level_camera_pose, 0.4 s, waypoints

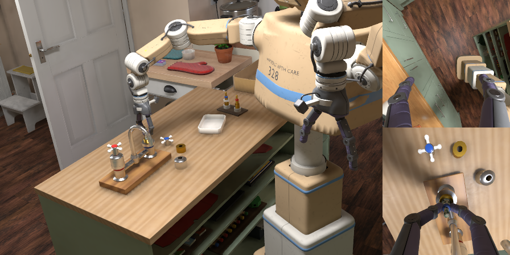R -276 878 1716, 0 100 0, 66 0 -75, 9, tips 0 -13 146, 0 13 146. L 241 531 881, -2 100 -1, -49 0 87, 126, tips 0 75 146, 0 -74 147. Base. Camera 1015, -5 45 89, 99 10 0
R431720679500600500566500425009t500500500i500500500 L560633470498600499451500587126t500500500i500500500 B500500500

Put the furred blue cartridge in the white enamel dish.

R431715679500600500566500425000t500533479i500457469
